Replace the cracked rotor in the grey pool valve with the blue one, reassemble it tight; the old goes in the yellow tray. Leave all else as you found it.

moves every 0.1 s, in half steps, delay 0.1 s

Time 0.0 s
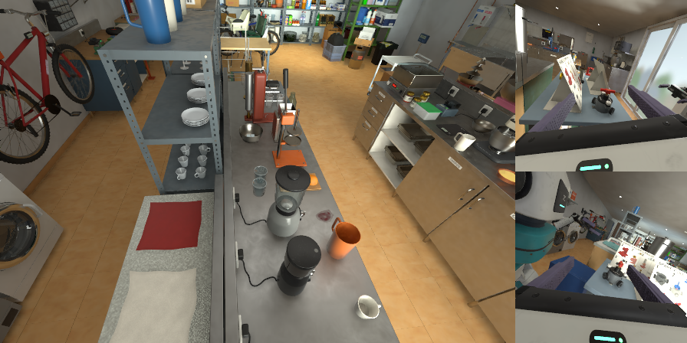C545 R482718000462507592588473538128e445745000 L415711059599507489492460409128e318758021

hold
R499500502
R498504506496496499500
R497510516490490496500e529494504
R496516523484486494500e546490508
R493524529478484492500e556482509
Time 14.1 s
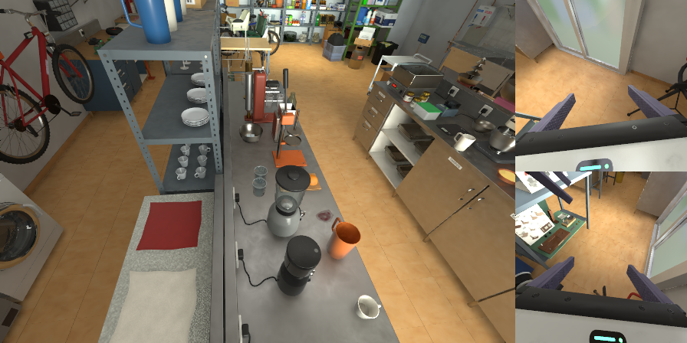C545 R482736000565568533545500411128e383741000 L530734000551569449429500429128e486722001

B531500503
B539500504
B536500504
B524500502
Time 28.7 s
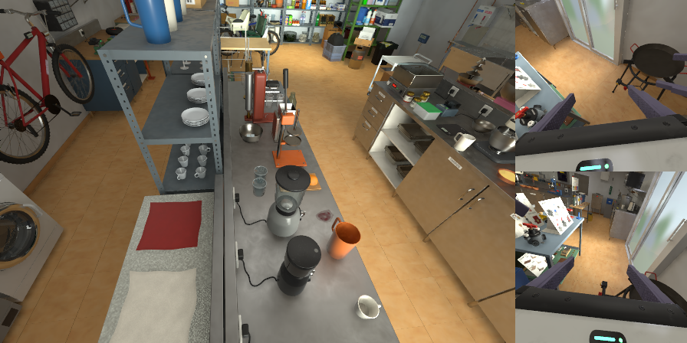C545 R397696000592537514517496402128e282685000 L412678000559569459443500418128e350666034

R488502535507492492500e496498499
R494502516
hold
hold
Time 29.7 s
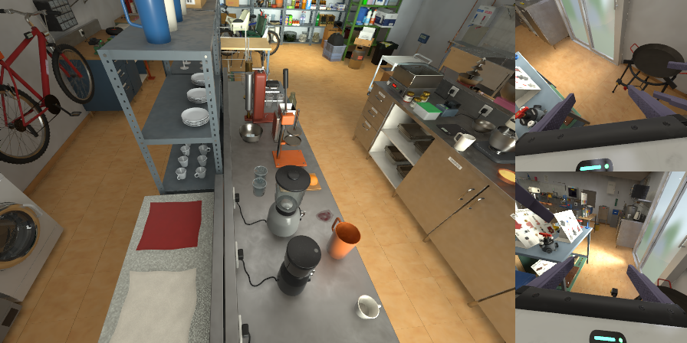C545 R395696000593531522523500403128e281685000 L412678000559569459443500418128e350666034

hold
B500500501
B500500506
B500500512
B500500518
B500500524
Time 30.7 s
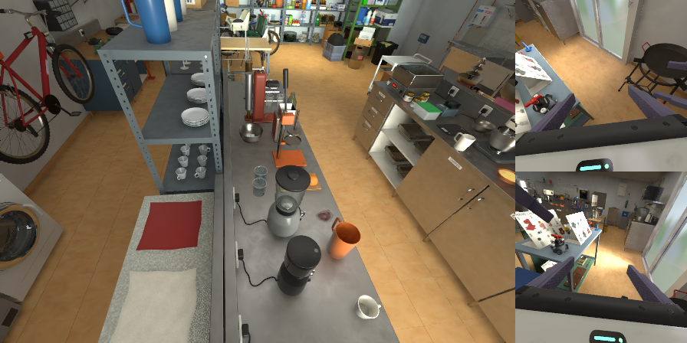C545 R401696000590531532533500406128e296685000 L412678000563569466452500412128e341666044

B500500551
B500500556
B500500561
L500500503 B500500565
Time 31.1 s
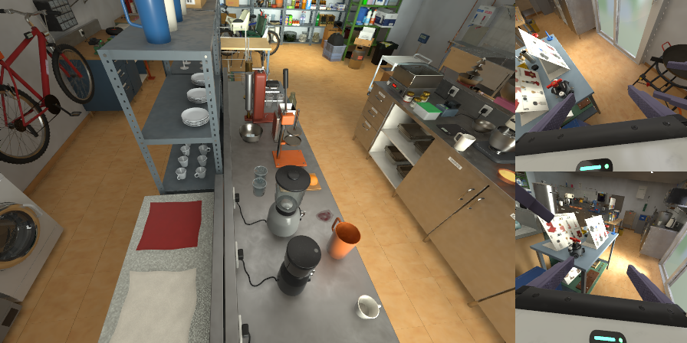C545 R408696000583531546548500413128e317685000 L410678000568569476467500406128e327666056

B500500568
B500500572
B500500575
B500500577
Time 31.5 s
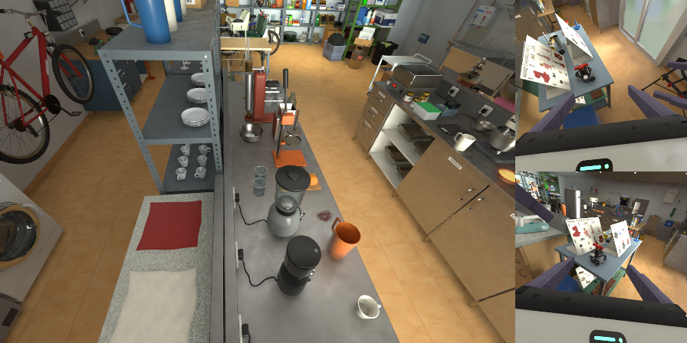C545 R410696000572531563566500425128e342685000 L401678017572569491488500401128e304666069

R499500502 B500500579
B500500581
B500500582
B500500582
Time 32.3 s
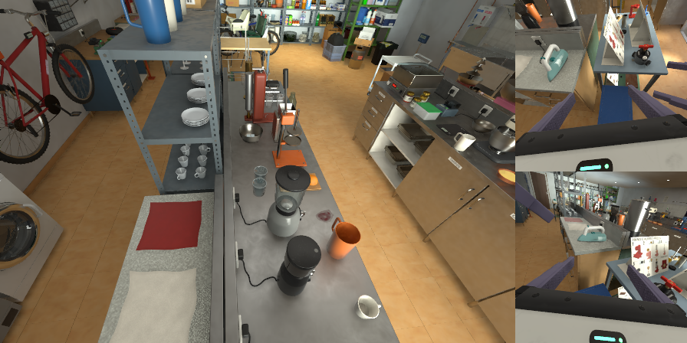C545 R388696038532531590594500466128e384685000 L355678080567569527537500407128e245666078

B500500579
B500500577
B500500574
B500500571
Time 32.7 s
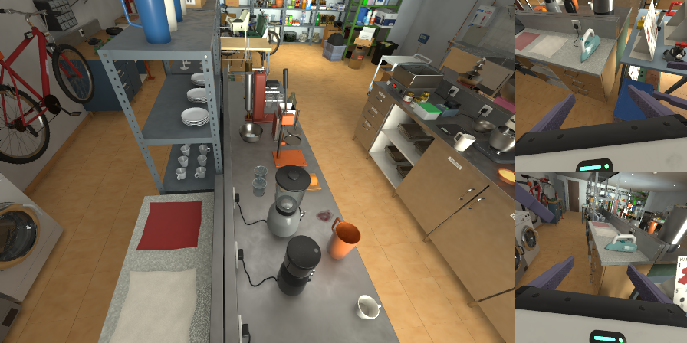C545 R368696064512531594599500487128e393685000 L326678098560569541557500418128e216666071

B500500568
B500500564
B500500560
R501500498 B500500555
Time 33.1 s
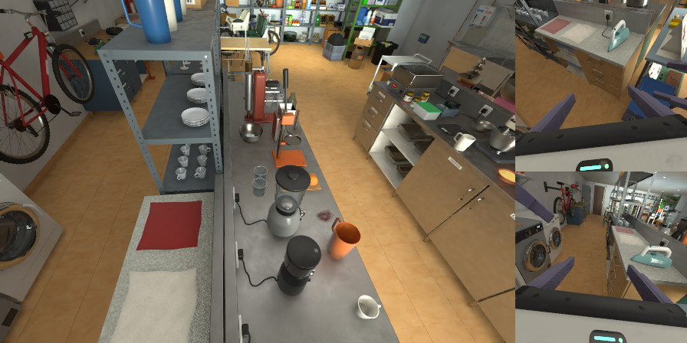C545 R339696088489531594599500512128e395685000 L290678111548569554575500434128e193666060

B500500550
L501500498 B500500546
B500500541
R503500500 B500500535
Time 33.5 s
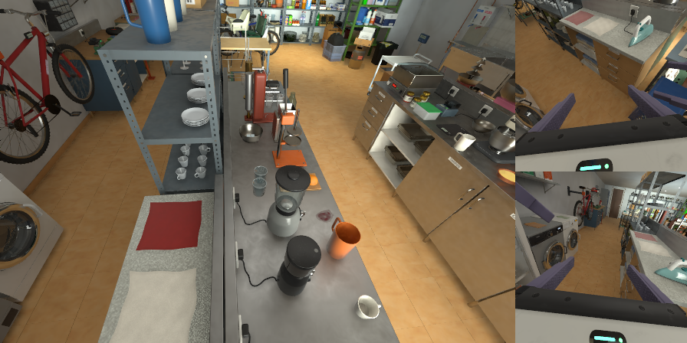C545 R317696099474531592596500528128e392685000 L266678114539569561584500447128e178666049

L502500501 B500500529
L503500500 B500500523
B500500517
R501500498 L503500500 B500500511
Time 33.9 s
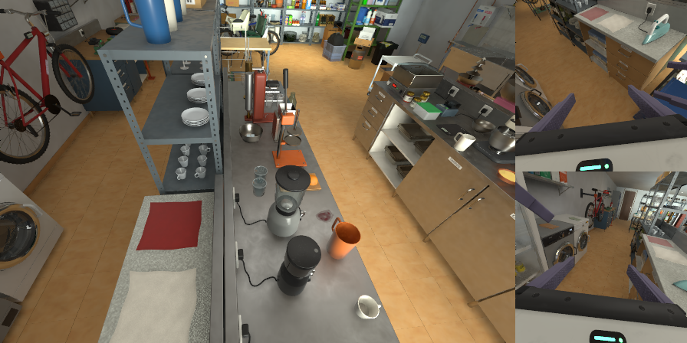C545 R304696105465531589593500537128e388685001 L251678114533569564589500455128e170666041

hold
hold
hold
hold
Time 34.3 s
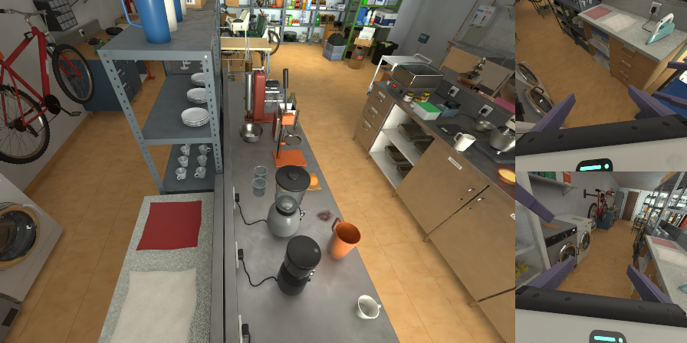C545 R301696105464531588592500538128e387685004 L249678114531569565590500456128e168666039

hold
hold
Re494522500
Re494536498
Re490542499
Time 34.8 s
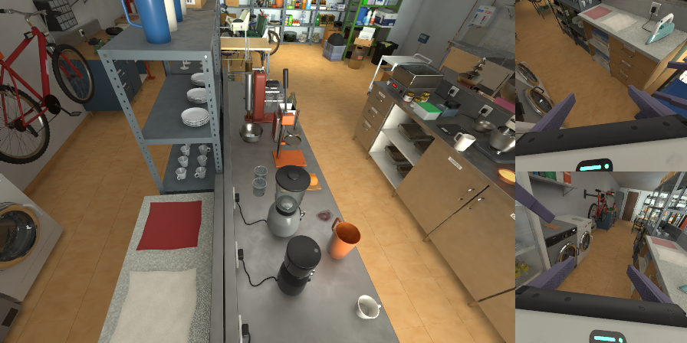C545 R301696105463531588592500538128e387687004 L249678114531569565590500457128e168666039

Re487546499
Re482550500
Re479556500
Re473562500
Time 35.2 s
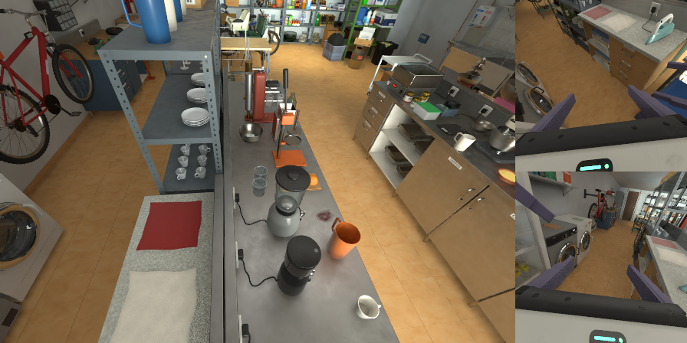C545 R301696105463531588592500539128e384696003 L249678114531569565590500456128e168666039

Re466566502
Re460568503
Re452570503
Re444570504
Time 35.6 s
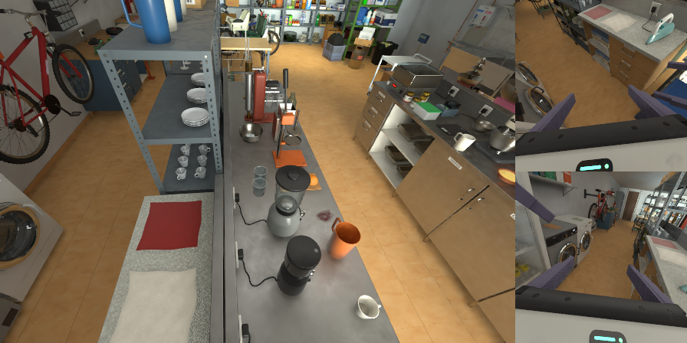C545 R301696105463531588592500539128e377711003 L249678114531569565590500457128e168666039

Re437568506
Re431564506
Re424560508
Re418556508
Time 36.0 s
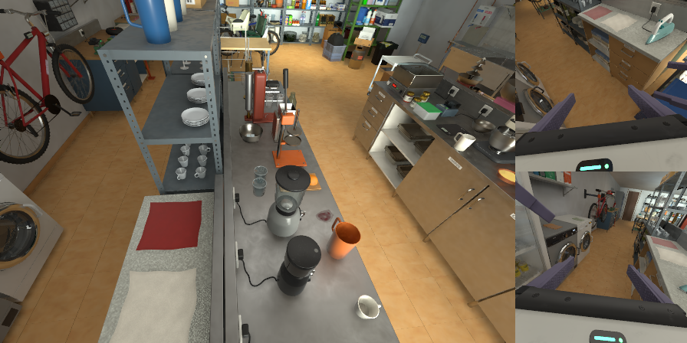C545 R301696105463531588592500539128e364726004 L249678114531569565590500457128e168666039

Re414548510
Re438530507
hold
hold
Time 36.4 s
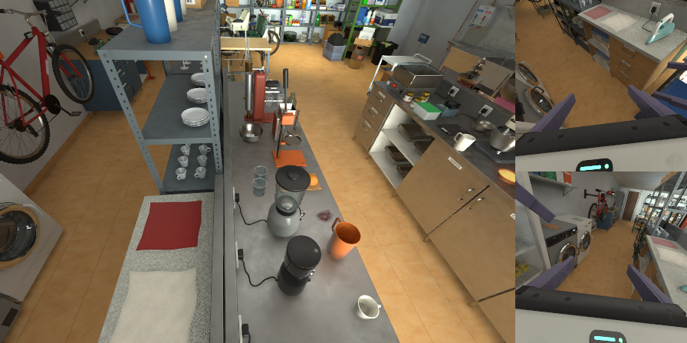C545 R301697105463531588592500539128e347736006 L248678114531569565590500457128e168666039

hold
Le507520504
Le522542511
Le529552509
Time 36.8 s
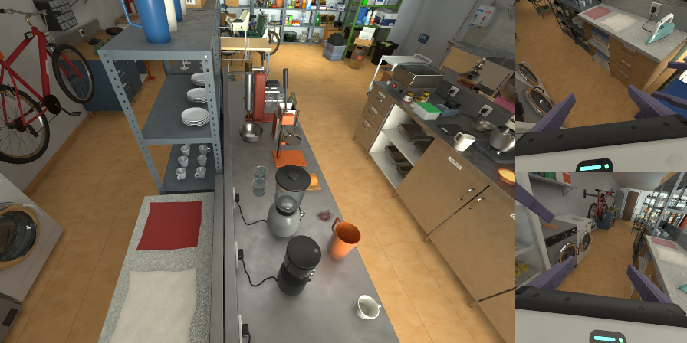C545 R301696105464531588592500538128e347736006 L249678114532569565590500456128e169668039

L502500501e535552509
Le540546509
Le540544506
Le527530502
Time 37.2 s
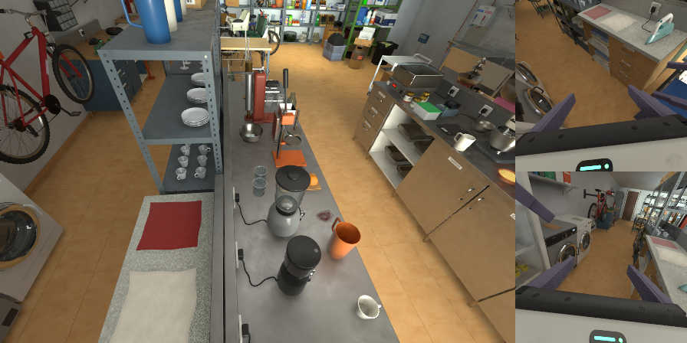C545 R301696105464531588592500538128e347736006 L249678114532569565590500456128e177679042

hold
hold
hold
B501500500
B504500500
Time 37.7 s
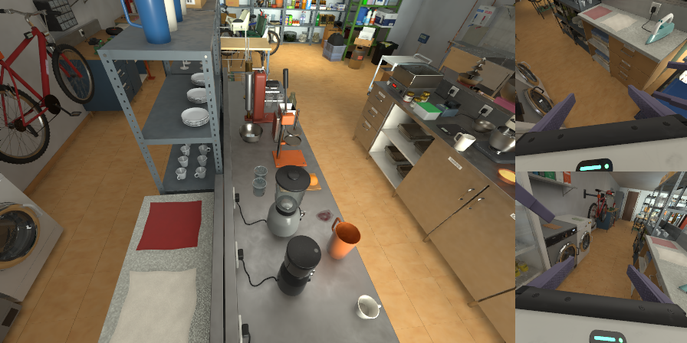C545 R301696105464531588592500538128e347736006 L249678114531569565590500456128e180683042

B508500500
B512500500
B516500500
B519500500
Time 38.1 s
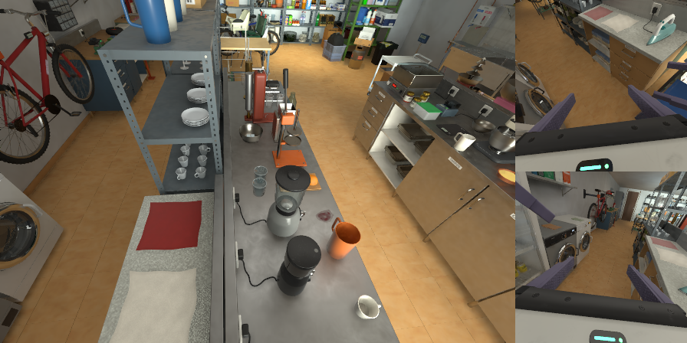C545 R301696109464531588592500538128e347736009 L248678118531569565590500457128e180683045

B523500501
B527500501
B530500501
B533500500
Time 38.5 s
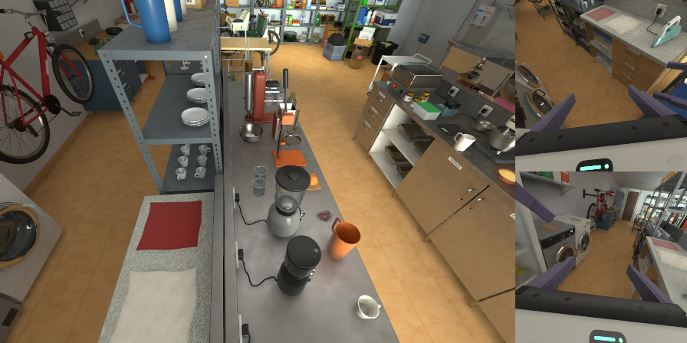C545 R300696120463531588592500539128e346736020 L247678129531569565590500457128e179682055

B536500500
B540500501
B543500501
B546500501
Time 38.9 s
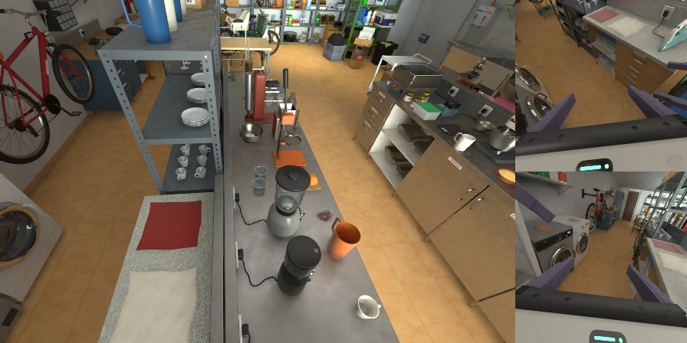C545 R298696137463531588592500539128e345736036 L246678146531569565590500457128e178682071

L500500500 B549500501
B551500501
B554500501
B557500501
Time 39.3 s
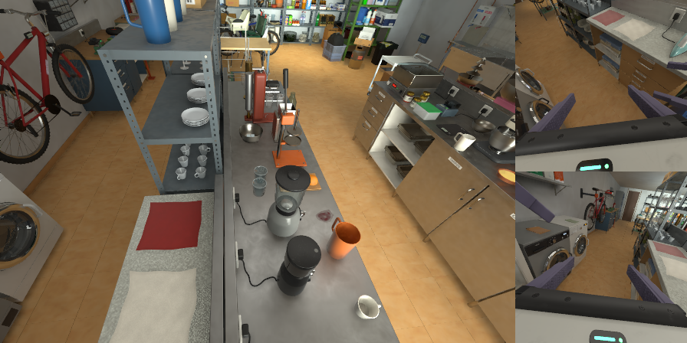C545 R296696160463531588592500539128e343736058 L243678168531569565590500457128e176682092

B559500501
B561500501
B563500501
B565500501
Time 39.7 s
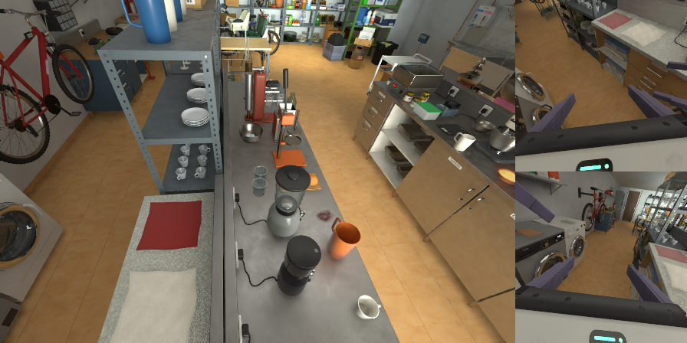C545 R294696186463531588592500539128e341736084 L241678195531569565591500457128e173682119

B567500501
B568500502
B569500502
B571500501
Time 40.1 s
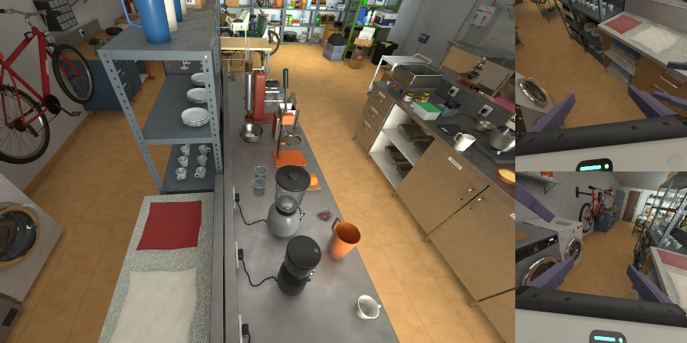C545 R290696217462531587592500540128e338736115 L237678225530569565591500458128e170682148

B572500501
B573501501
B573501501
B573500501
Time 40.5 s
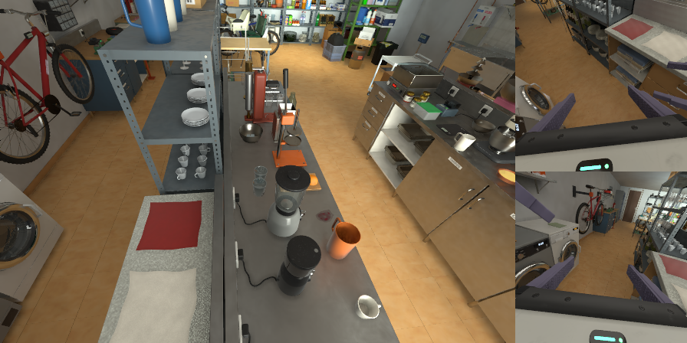C545 R287696249462531587592500540128e335736147 L234678257530569565591500458128e167682180

B574500502
B574500502
B574500501
B573500501
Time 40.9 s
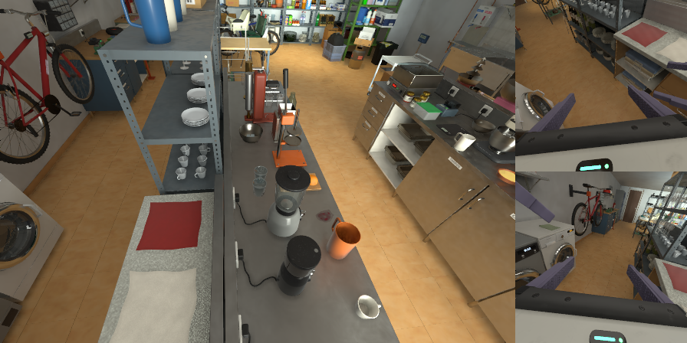C545 R283696283462531587591500540128e331736180 L230678290530569566591500459128e163682213

B573500502
B572500502
B571500501
B570500501
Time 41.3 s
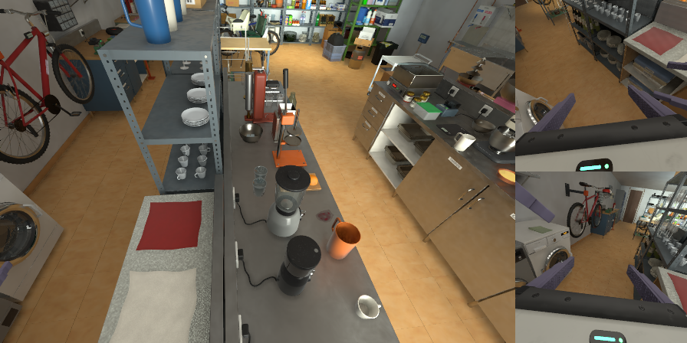C545 R279696315461531587591500541128e328736214 L226678323530569566591500459128e160682245

B569500501
B568500501
B566500501
B564500501
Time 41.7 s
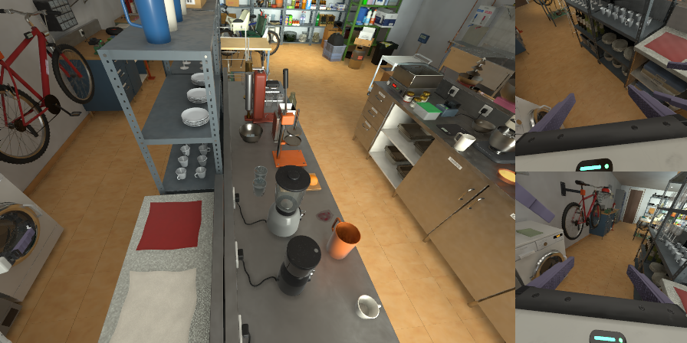C545 R275696346461531587591500541128e324736245 L222678353529569566591500459128e157682276

B562500501
B560500501
B557500502
B555500501
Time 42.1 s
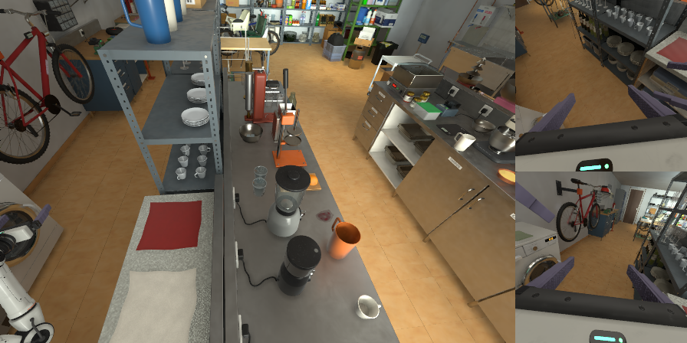C545 R272696374461531587591500541128e321736273 L219678381529569566591500460128e153682303

B553500501
B550500501
B547500501
B544500501
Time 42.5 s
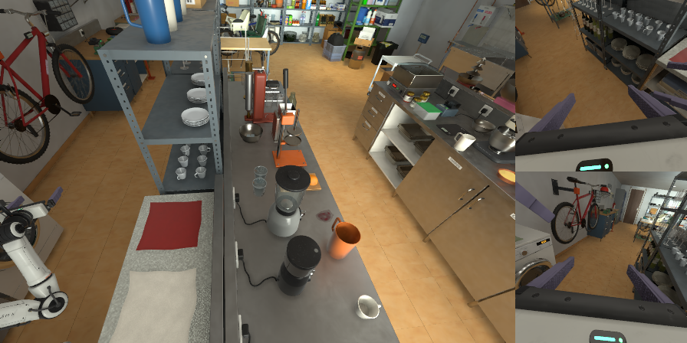C545 R269697397460531586591500542128e319736297 L216678404529569566592500460128e150682327

B541500501
B538500501
B534500500
B531500500
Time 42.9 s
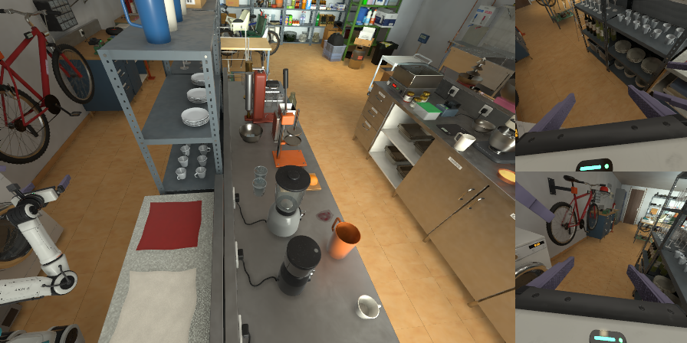C545 R266696415460531586591500542128e316736316 L213678422529569566592500460128e148682345

B528500501
B524500501
B520500500
B517500500
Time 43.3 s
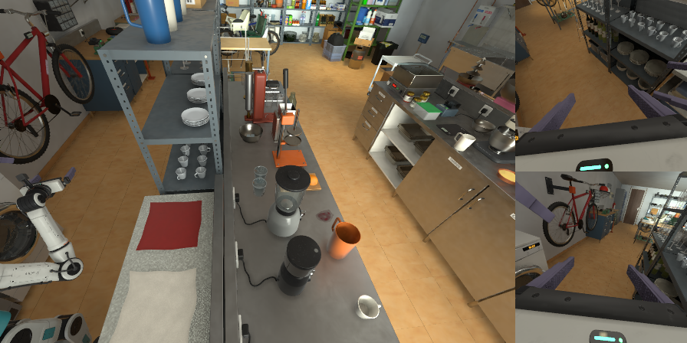C545 R265697427460531586591500542128e315736329 L212678434529569566592500460128e146682357

B514500500
B510500500
B506500500
hold
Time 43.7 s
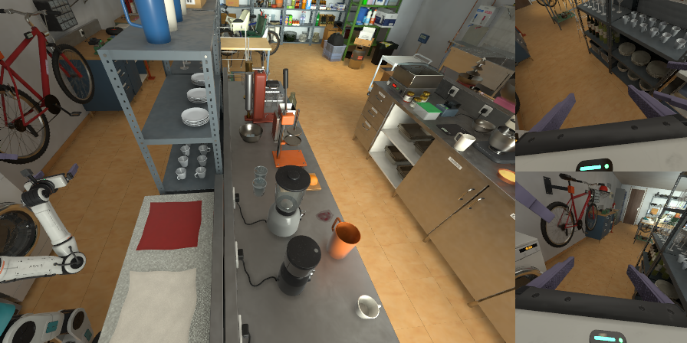C545 R264697433460531586591500542128e314736335 L211678439529569566592500460128e146682364

B502500500
B505500500
B509500500
B513500501
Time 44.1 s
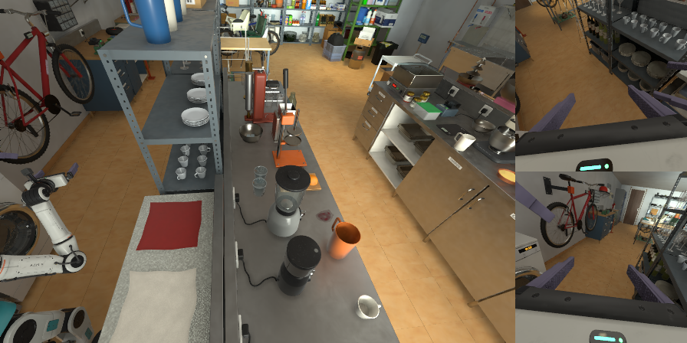C545 R264696434460531586591500542128e314736336 L211678440529569566592500460128e146682365

B517500501
B520500500
B524500500
B527501501
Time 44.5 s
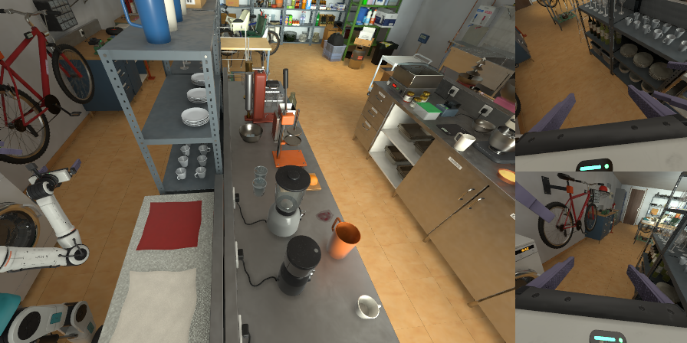C545 R263696442460531586591500542128e313736344 L210678448529569566592500460128e145682372

B531501501
B534500501
B537499501
B540500501
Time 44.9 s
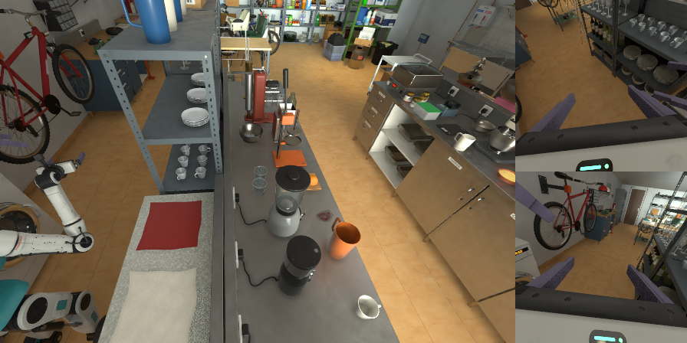C545 R261696456460531586590500543128e311736357 L207678462528569566592500461128e143682385

B544500500
B547500501
B549500501
B552500501
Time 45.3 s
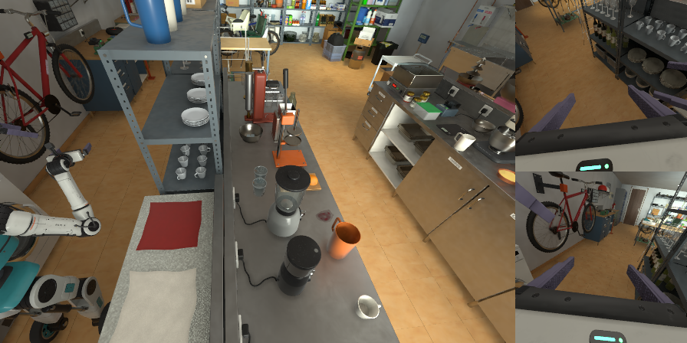C545 R258696476459531586590500543128e309736377 L205678482528569566592500461128e140682405

B554500501
B557500501
B559500501
B562500501
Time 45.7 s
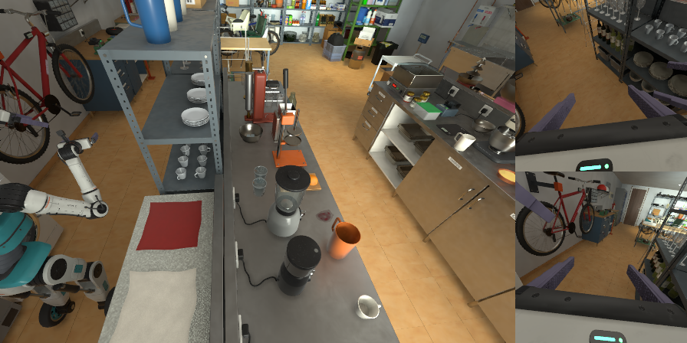C545 R254696501459531586590500543128e305736401 L201678507528569566592500461128e137682428

B564500502
B565500502
B567500501
B568500501
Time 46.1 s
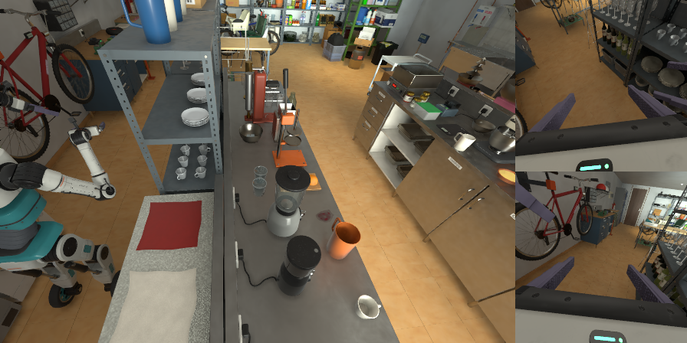C545 R250696530459531586590500544128e302736430 L197678536528569567592500462128e133682456

B570501502
B571501502
B572500501
B572500501
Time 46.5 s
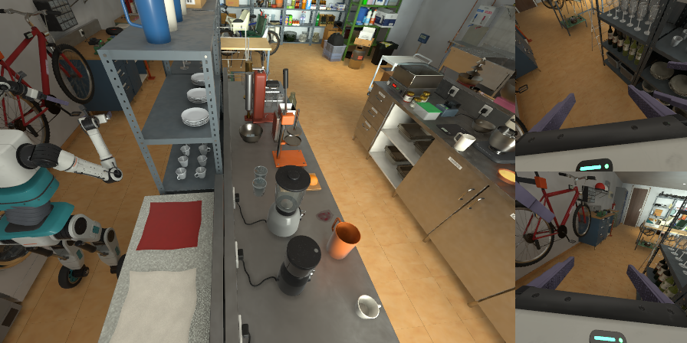C545 R245696561458531586590500544128e297736461 L191678567527569567593500462128e128682487

B573500502
B574500502
B574500501
B574500501
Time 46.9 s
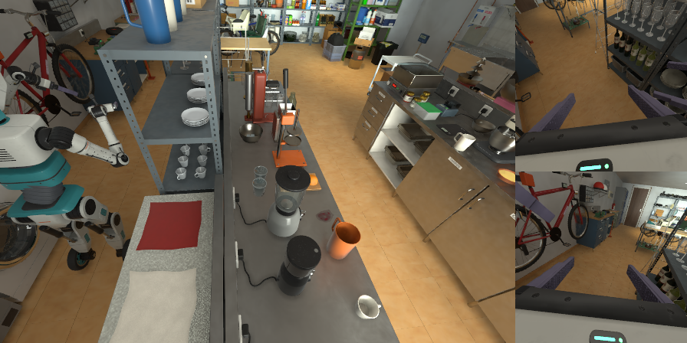C545 R240696594458531585590500544128e292736494 L186678599527569567593500463128e123682519

B574500502
B573500502
B573500501
B572500501
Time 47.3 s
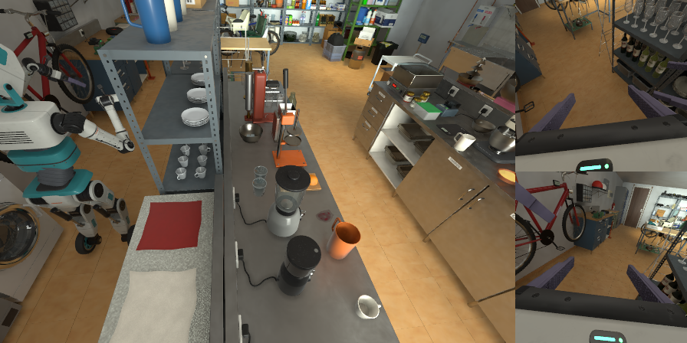C545 R234696627457531585589500545128e287736528 L181678632527569567593500463128e118682552

B571500502
B570500502
B569500501
B567500501
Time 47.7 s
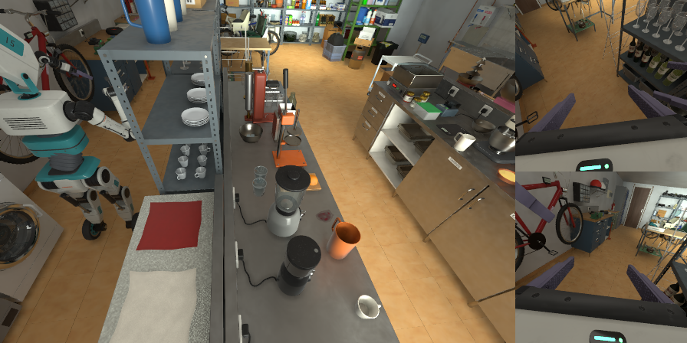C545 R229696659457531585589500545128e283736560 L176678664526569567593500463128e113682583

B566500502
B564500502
B562500501
B560500501
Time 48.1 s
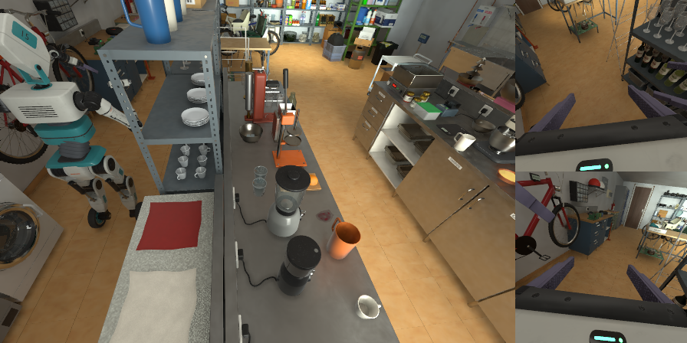C545 R224696688457531585589500546128e278736590 L170678693526569567593500464128e109682612

B558500501
B555500501
B553501501
B550501501
